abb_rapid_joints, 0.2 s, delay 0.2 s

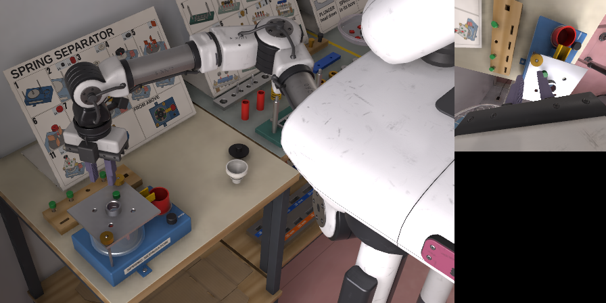R joints 34 102 -90 104 -78 87 129, 710 161 159, 0 1 -100, -86 -50 0, 28. Torso joints 640. Base. Camera -70 582 989, 53 -53 -67, -70 -71 0
MoveAbsJ [33.7,101.6,-90.1,103.6,-78.4,86.8,129.3], vmax, fine, tool0;
g_MoveTo 27.9;
Set_torso [640.0];
Set_base [0.0,0.0,0.0];

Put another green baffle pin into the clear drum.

MoveAbsJ [23.4,97.5,-94.5,82.2,-81.4,86.4,117.8], vmax, fine, tool0;
g_MoveTo 28.8;
Set_torso [638.9];
Set_base [0.0,0.1,0.0];
